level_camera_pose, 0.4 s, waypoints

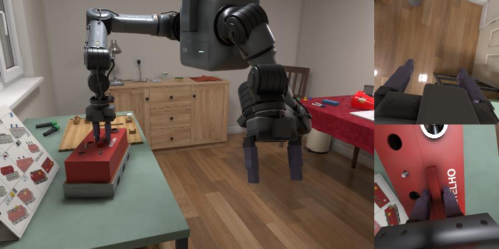R -308 372 980, 0 100 -1, 100 0 3, 30. L 187 284 533, 5 90 -44, -95 -9 -29, 94. Base. Camera 511, 0 31 95, 100 -1 0
R423593495500600499600500503030 L547571383505590456405491471094 B500500500

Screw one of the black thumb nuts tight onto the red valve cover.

R423587496499600499600501504030
